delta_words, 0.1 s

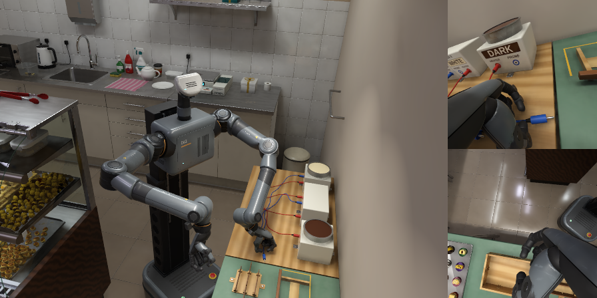R -28 1003 889, 49 58 -65, -55 78 28, 13, tips 17 26 108, 26 67 109, 6 44 75, -13 40 67. L 231 1242 1211, 4 97 -25, -94 -5 -33, 8, tips 17 -29 108, 25 -63 109, 6 -44 75, -13 -40 67. Base. Camera 1254, 2 49 87, 100 -3 0

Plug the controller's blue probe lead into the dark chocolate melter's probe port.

R right 0 open 1t500500500i500499500m500500500r500500500 L down 12 near 2 tipaway 0 close 3t500499500i499504500m500500500r500500500 B500500500
